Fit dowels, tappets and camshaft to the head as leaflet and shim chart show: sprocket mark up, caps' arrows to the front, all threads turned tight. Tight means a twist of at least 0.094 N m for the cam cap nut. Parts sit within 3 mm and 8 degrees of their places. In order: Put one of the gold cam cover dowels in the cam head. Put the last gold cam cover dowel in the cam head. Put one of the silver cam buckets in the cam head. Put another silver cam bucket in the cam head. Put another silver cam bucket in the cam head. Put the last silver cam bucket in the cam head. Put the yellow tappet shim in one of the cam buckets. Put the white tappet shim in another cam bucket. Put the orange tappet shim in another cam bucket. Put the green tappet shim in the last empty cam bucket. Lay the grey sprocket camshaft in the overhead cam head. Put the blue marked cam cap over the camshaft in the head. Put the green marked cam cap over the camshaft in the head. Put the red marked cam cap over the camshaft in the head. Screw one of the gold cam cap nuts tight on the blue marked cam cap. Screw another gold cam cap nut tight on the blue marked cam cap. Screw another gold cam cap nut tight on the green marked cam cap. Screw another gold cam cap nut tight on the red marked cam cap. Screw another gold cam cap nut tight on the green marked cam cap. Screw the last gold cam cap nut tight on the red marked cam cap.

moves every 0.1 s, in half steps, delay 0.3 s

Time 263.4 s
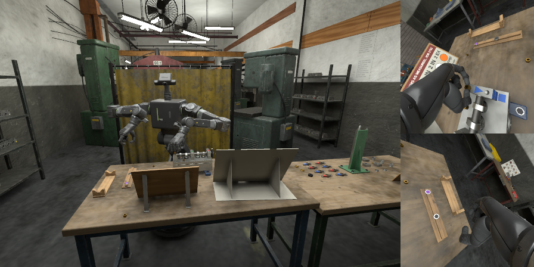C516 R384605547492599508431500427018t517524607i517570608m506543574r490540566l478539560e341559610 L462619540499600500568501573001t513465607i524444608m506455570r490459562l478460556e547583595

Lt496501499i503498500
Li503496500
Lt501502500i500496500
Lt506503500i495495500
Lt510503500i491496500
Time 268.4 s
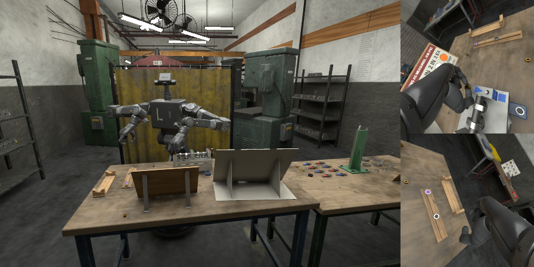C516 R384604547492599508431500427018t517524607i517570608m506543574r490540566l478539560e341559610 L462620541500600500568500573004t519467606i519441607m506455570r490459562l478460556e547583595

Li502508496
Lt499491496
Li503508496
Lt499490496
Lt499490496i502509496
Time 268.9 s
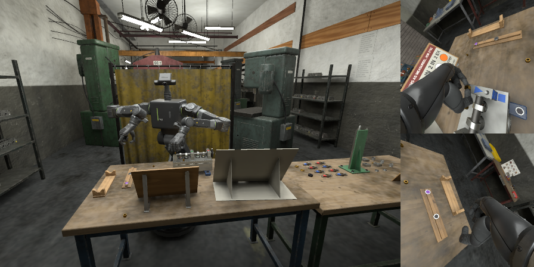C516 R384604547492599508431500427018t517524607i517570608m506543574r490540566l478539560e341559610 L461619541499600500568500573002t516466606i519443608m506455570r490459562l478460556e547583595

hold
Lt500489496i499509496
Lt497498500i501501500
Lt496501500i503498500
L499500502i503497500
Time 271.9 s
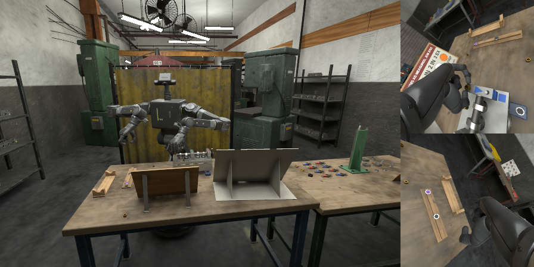C516 R384605547492599508431500427018t517524607i517570608m506543574r490540566l478539560e341559610 L461620540500600500568500573005t511467606i525439608m506455570r490459562l478460556e547583595

Lt502493498i501509497
Lt501490497i502511497
Lt499491497
Lt498491497
Li501508496
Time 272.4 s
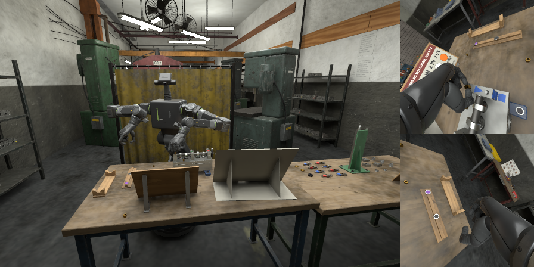C516 R384604547492599508431500427018t517524607i517570608m506543574r490540566l478539560e341559610 L462620540499600500568500573004t519467606i519442608m506455570r490459562l478460556e547583595

Lt499491496
Lt499491496i502508496
Lt499490496
Li502509496
Lt500490496
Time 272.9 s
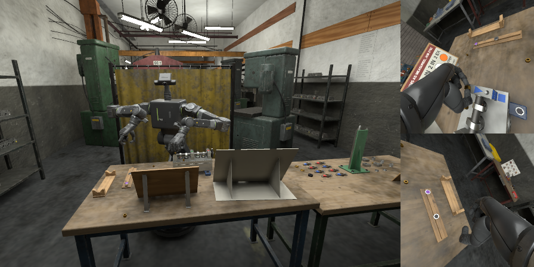C516 R384604547492599508431500427018t517524607i517570608m506543574r490540566l478539560e341559610 L461620541499600500568501573002t515466607i520443608m506455570r490459562l478460556e547583595

Lt501490496i499509496
Lt497499500i502500500
Lt496501500i503497500
hold
Lt501502499i500496499
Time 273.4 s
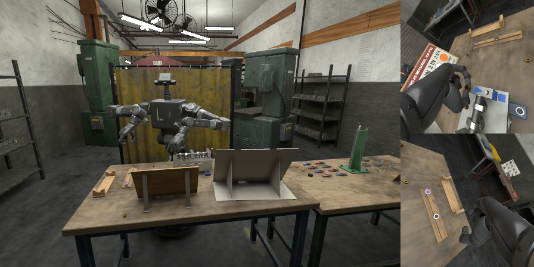C516 R384605547492599508431500427018t517524607i517570608m506543574r490540566l478539560e341559610 L461620541499600500568500573000t510464607i526445608m506455570r490459562l478460556e547583595

Lt506503499i495496499
Lt510503500i491496500
Lt509502500i492497500
Lt506499500i496502500
Lt502495498i499507498
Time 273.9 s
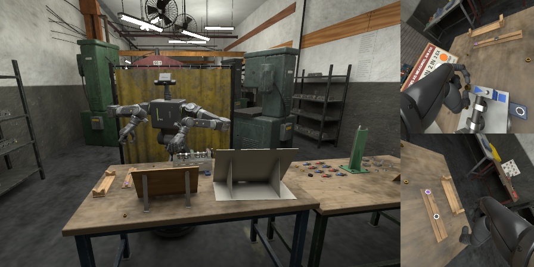C516 R384605547492599508431500427018t517524607i517570608m506543574r490540566l478539560e341559610 L462620540500600500568500573006t513468606i523439607m506455570r490459562l478460556e547583595

Lt501491497i501510497
Lt499491497i501509497
hold
Lt498491497i502508497
hold
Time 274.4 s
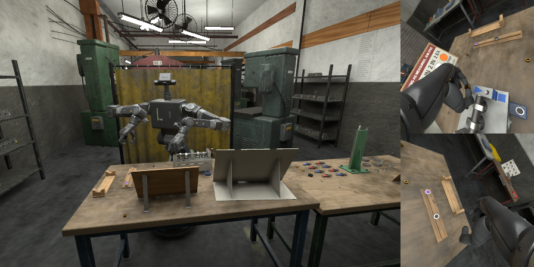C516 R384604547492599508431500427018t517524607i517570608m506543574r490540566l478539560e341559610 L462620541499600500568500573004t518467606i518442607m506455570r490459562l478460556e547583595

Lt499491496i503508496
Lt499490496i502508496
Lt499490496i502509496
hold
Lt500490496
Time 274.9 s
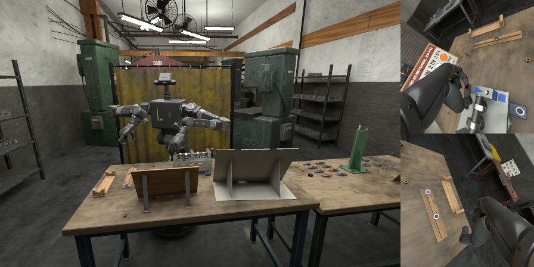C516 R384605547492599508431500427018t517524607i517570608m506543574r490540566l478539560e341559610 L462620540499600500568501573001t514466607i522443608m506455570r490459562l478460556e547583595

Lt498498500i501501500
Lt496500499i502498500
Lt497502499i503496500
Lt499502499i501496500
Lt504503500i497496500
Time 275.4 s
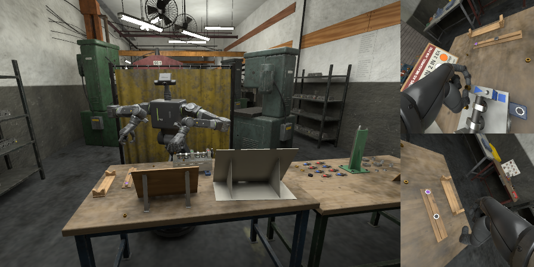C516 R384605547492599508431500427018t517524607i517570608m506543574r490540566l478539560e341559610 L462620541500600500568500573000t509464607i527445608m506455570r490459562l478460556e547583595

Lt509503500i493496500
Lt510502500i491497500
Lt507500500i494500500
Lt503496499i497505499
Lt501492498i500509498
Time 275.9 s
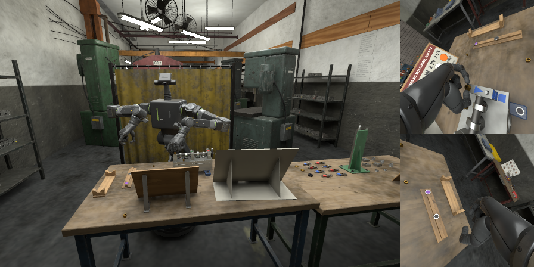C516 R384605547492599508431500427018t517524607i517570608m506543574r490540566l478539560e341559610 L461620540500600500568500573006t514468606i523438608m506455570r490459562l478460556e547583595

Lt501490497i502510497
Lt499491497
hold
Lt498491496
Li501508496
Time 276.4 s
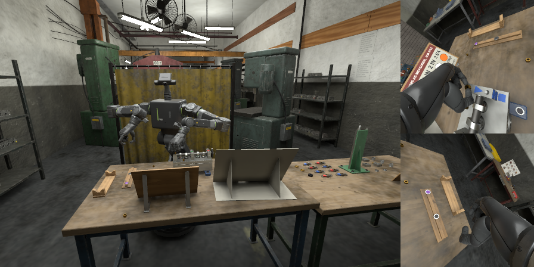C516 R384604547492599508431500427018t517524607i517570608m506543574r490540566l478539560e341559610 L462620541499600500568500573003t518467607i519442608m506455570r490459562l478460556e547583595

Lt499491496i502508496
Lt499490496i502509496
hold
Lt500490496i499509496
Lt501490496
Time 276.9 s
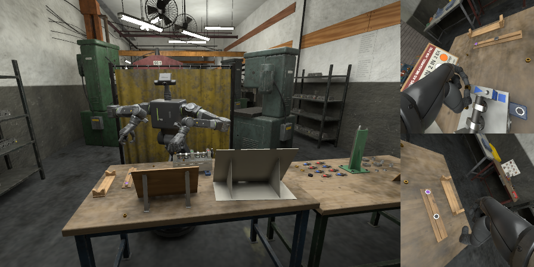C516 R384605547492599508431500427018t517524607i517570608m506543574r490540566l478539560e341559610 L462620541499600500568501573001t513465607i523443608m506455570r490459562l478460556e547583595

Lt497499499i503500499
Lt496501499i504497499
Lt497502500
Lt502503500i499495500
Lt508503500i494496500
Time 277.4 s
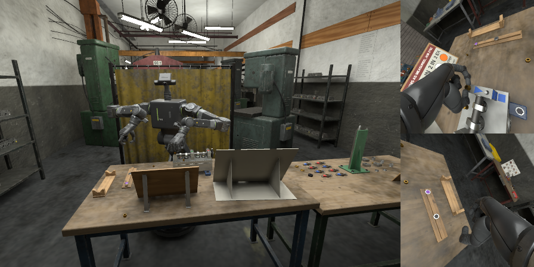C516 R384605547492599508431500427018t517524607i517570608m506543574r490540566l478539560e341559610 L461620541500600500568500573000t509464606i526445608m506455570r490459562l478460556e547583595

Lt511503500i491496500
Lt508501500i492499500
Lt504498499i496503499
Lt502494498i500508498
Lt501491497i502510497
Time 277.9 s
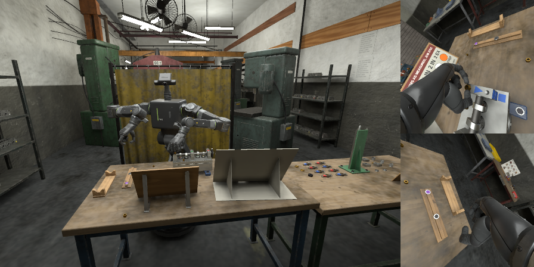C516 R384604547492599508431500427018t517524607i517570608m506543574r490540566l478539560e341559610 L462620540500600500568500573007t517469606i519438608m506455570r490459562l478460556e547583595

Lt499491497i501509497
Li501508497
Lt499491497
Lt499491496i503508496
Lt499491496
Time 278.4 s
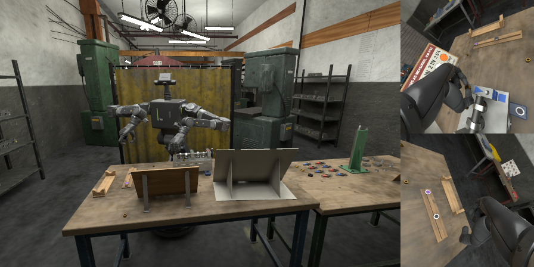C516 R384604547492599508431500427018t517524607i517570608m506543574r490540566l478539560e341559610 L461620541499600500568500573003t518467606i518442608m506455570r490459562l478460556e547583595

Lt499490496i502508496
Li500509496
Lt500490496i500509496
hold
Lt497498500i502501500
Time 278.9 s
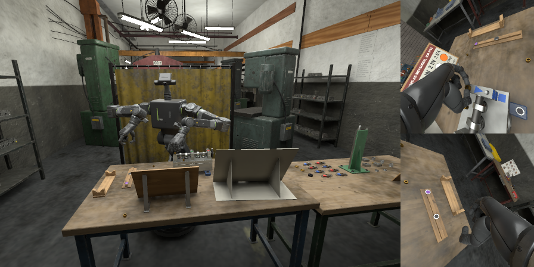C516 R384605547492599508431500427018t517524607i517570608m506543574r490540566l478539560e341559610 L462620540499600500568501573001t513465607i523443608m506455570r490459562l478460556e547583595

Lt496501500i503498500
Li503497500
Lt500502499i501496499
Lt505502499i496495500
Lt509503499i492496500
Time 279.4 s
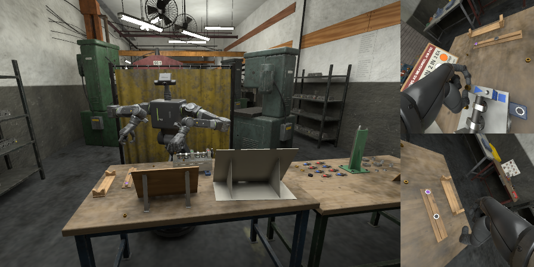C516 R384605547492599508431500427018t517524607i517570608m506543574r490540566l478539560e341559610 L462620540500600500568500573001t508465607i528443608m506455570r490459562l478460556e547583595

Lt510502500i491497500
Lt506500500i494501500
Lt503496499i499506499
Lt501492498i501510498
Lt499491497i502510496
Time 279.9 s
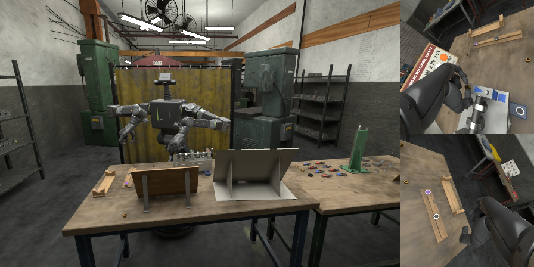C516 R384604547492599508431500427018t517524607i517570608m506543574r490540566l478539560e341559610 L462620541500600500568500573007t518468606i518438608m506455570r490459562l478460556e547583595

hold
hold
L499500502t499491497
Lt499491497i502509496
Lt499490496
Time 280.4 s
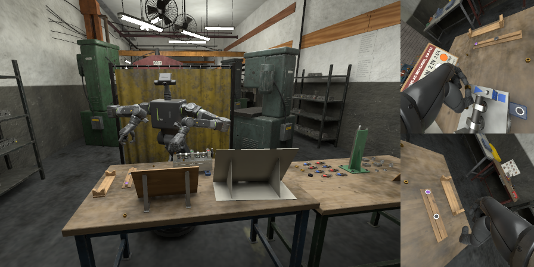C516 R384604547492599508431500427018t517524607i517570608m506543574r490540566l478539560e341559610 L461620541500600500568500573003t517467606i519442608m506455570r490459562l478460556e547583595

Lt499490496i502509496
Lt499490496
Lt500489496i500509496
Lt498497500i502502500
Lt497500500i503499500
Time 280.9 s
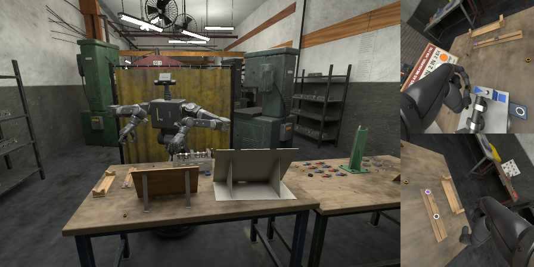C516 R384605547492599508431500427018t517524607i517570608m506543574r490540566l478539560e341559610 L461620540499600500568501573001t512465606i524444608m506455570r490459562l478460556e547583595

Lt497502500i503497500
Li502496500
Lt503502500i498496500
Lt508503500i493496500
Lt510503500i490497500
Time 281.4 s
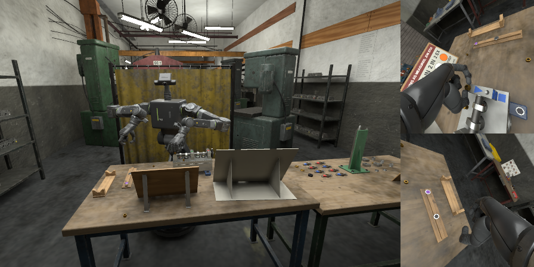C516 R384605547492599508431500427018t517524607i517570608m506543574r490540566l478539560e341559610 L462620540500600500568500573002t507466607i528442608m506455570r490459562l478460556e547583595

Lt508501499i493499499
Lt504497499i497504499
Lt501493498i500508498
Lt501490497i502510497
Lt499491497
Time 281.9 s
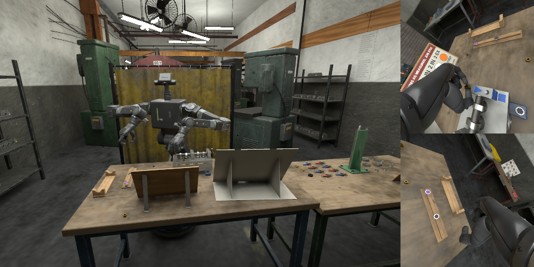C516 R384604547492599508431500427018t517524607i517570608m506543574r490540566l478539560e341559610 L462620541500600500568500573006t518468606i518439607m506455570r490459562l478460556e547583595

Li502508496
Lt498491496i501508496
Li501508496
Lt499491496i502508496
Lt499490496i502509496
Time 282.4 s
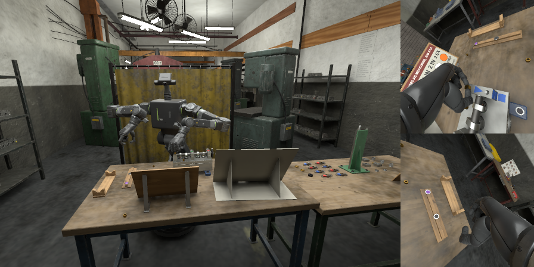C516 R384604547492599508431500427018t517524607i517570608m506543574r490540566l478539560e341559610 L461620541499600500568500573002t516466607i520442608m506455570r490459562l478460556e547583595

hold
Lt500490496i499509496
Lt501490496
Lt497499499i502501499
Lt496501499i504498499
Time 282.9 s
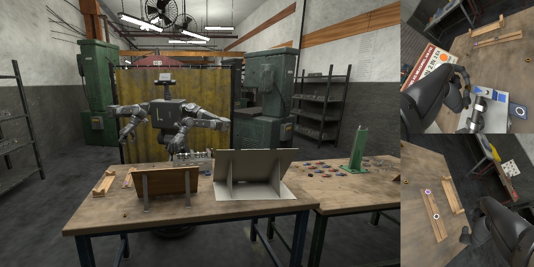C516 R384605547492599508431500427018t517524607i517570608m506543574r490540566l478539560e341559610 L461620541499600500568501573000t512465607i524444608m506455570r490459562l478460556e547583595

Li504497500
Lt501502500i500496501
Lt506503500i495495500
Lt510503500i491496500
Lt509502500i491497500
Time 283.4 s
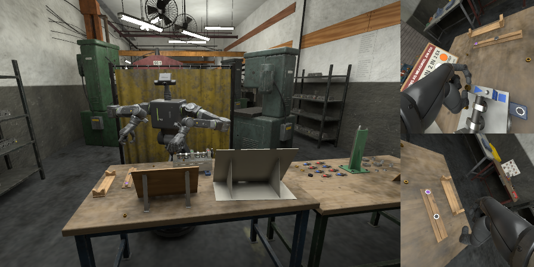C516 R384605547492599508431500427018t517524607i517570608m506543574r490540566l478539560e341559610 L462620540500600500568500573002t508466606i528442608m506455570r490459562l478460556e547583595

Lt505499499i495502499
Lt502494498i499507498
Lt501491497i502511497
Lt499491497i502510497
hold
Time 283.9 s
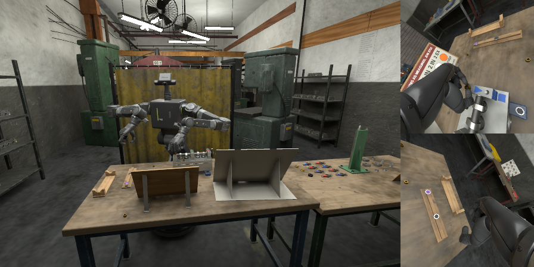C516 R384604547492599508431500427018t517524607i517570608m506543574r490540566l478539560e341559610 L462620541500600500568500573005t518468606i518440607m506455570r490459562l478460556e547583595

Lt499491497
Lt499491497i502508496
Lt499491496i502508496
Lt499490496i502508496
Lt500490496i501508496
